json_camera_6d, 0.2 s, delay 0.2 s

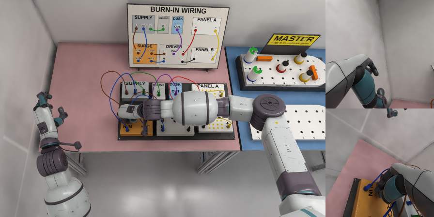R -166 57 1223, -6 33 94, -93 -36 7, 0, tips 20 55 151, 33 60 152, 8 64 152. L -431 -26 992, -5 -56 82, 43 73 53, 28, tips 24 -25 133, 25 -92 135, 9 -54 93. Base. Camera 1201, 7 -41 -91
{"right": {"position": [-0.166, 0.057, 1.223], "rotation": [-0.361, 0.872, -0.331, -0.931, -0.358, 0.071], "gripper": 0.000, "thumb": [0.020, 0.055, 0.151], "index": [0.033, 0.060, 0.152], "middle": [0.008, 0.064, 0.152]}, "left": {"position": [-0.431, -0.026, 0.992], "rotation": [0.899, -0.383, -0.212, 0.435, 0.731, 0.525], "gripper": 0.028, "thumb": [0.024, -0.025, 0.133], "index": [0.025, -0.092, 0.135], "middle": [0.009, -0.054, 0.093]}, "base": [0.000, 0.000, 0.000]}

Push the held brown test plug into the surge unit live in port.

{"right": {"position": [-0.165, 0.057, 1.224], "rotation": [-0.360, 0.872, -0.332, -0.931, -0.356, 0.074], "gripper": 0.023, "thumb": [0.022, 0.036, 0.153], "index": [0.034, 0.078, 0.155], "middle": [0.009, 0.083, 0.155]}, "left": {"position": [-0.432, -0.026, 0.992], "rotation": [0.899, -0.383, -0.212, 0.435, 0.731, 0.525], "gripper": 0.028, "thumb": [0.024, -0.024, 0.133], "index": [0.025, -0.092, 0.135], "middle": [0.009, -0.054, 0.092]}, "base": [0.000, 0.000, 0.000]}
